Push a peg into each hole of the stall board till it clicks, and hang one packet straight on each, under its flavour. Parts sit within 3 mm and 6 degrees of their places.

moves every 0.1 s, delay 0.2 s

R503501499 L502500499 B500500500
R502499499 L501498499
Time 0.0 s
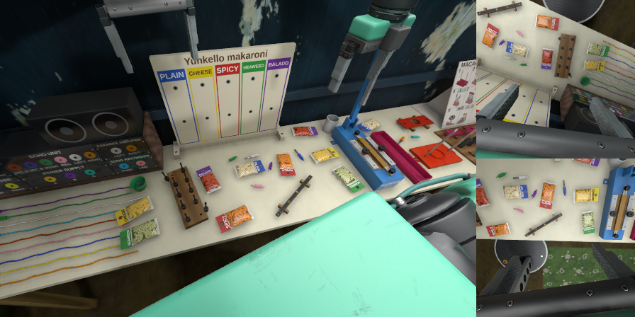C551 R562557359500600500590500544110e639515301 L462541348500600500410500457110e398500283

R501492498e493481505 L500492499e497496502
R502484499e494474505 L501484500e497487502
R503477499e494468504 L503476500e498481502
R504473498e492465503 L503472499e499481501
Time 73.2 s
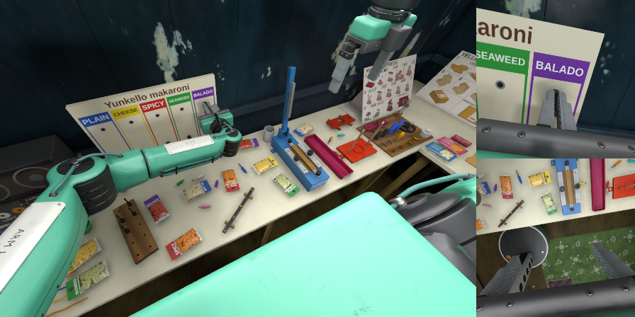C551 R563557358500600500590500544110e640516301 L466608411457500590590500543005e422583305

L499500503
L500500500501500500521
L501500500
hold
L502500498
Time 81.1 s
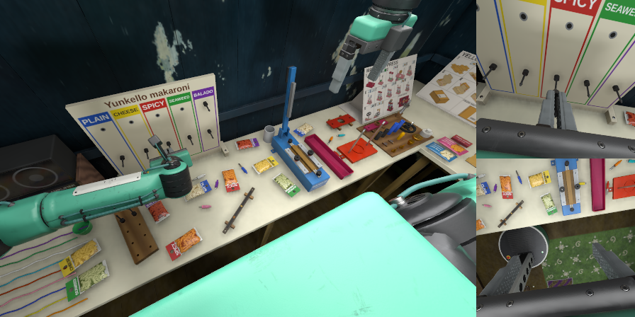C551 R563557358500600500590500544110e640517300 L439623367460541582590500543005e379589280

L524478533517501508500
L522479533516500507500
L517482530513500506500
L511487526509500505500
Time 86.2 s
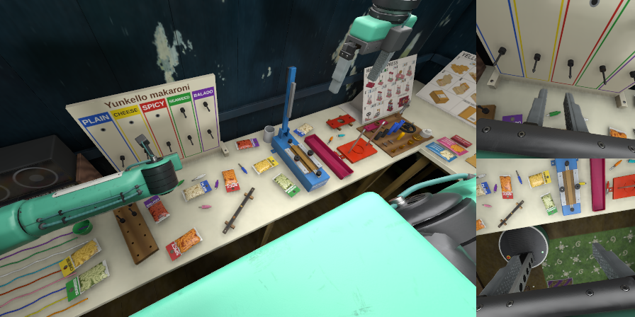C551 R563558358500600500590500544110e640517300 L430630360467563570591500543026e372589273

L476522479482500492500
L477522480483500492500
L477523480483500492500
L476524479482500492500
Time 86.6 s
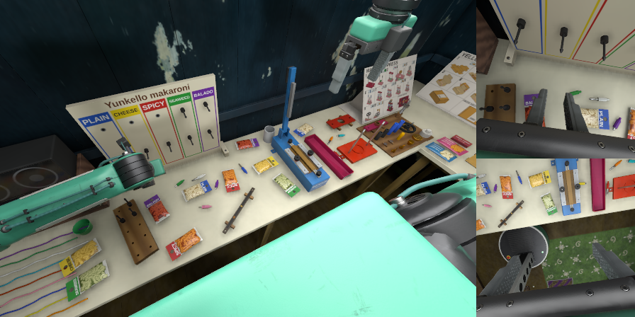C551 R563558358500600500590500544110e640517300 L421638352475581553590500543026e364587264

L476524479482500492500
L477526478482500492500
L478527478483500492500
L480526480485500493500
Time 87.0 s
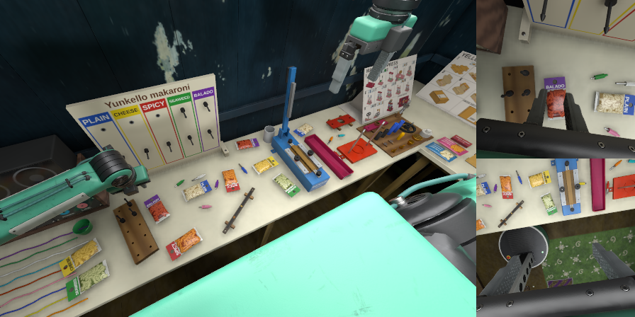C551 R563558358500600500590500544110e641517301 L409649343487595528590500543026e359586257

L483522483487500494500
L488516487490500496500
L493510491493500497500
L498505495e501500502
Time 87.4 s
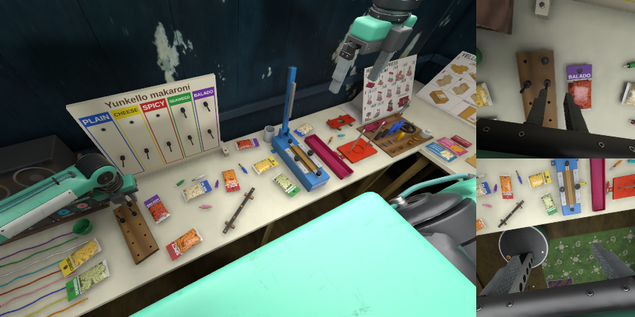C551 R563558358500600500590500544110e641517301 L401659336496600508590500543026e357587252

hold
hold
hold
hold
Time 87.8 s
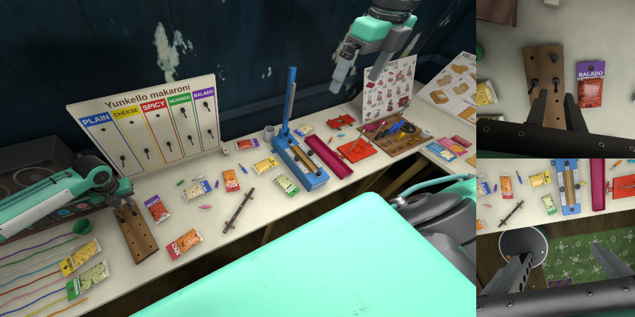C551 R563558358500600500590500544110e641517301 L398663332500600500590500543026e357587252

hold
L502499500
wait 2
L501500500
hold
L501501500
L502505499
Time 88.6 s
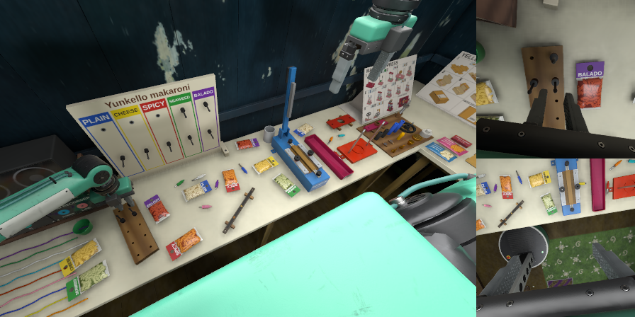C551 R563558358500600500590500544110e641517301 L398662333500600500590500543026e357587252

L501511499500500501488
L501519499
L501526499500500500497
L501527499
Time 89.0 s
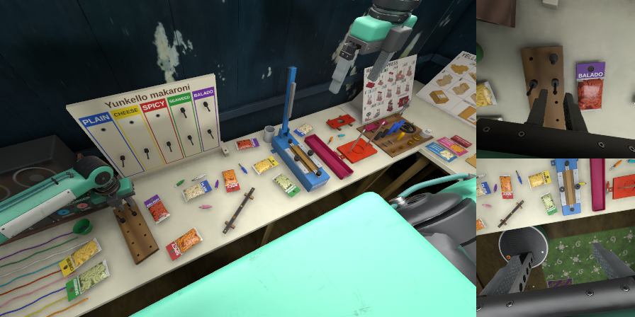C551 R563558358500600500590500544110e641517301 L398664333500600500590500543015e357588252

L501523500
L502515499
L502508499
L502503499
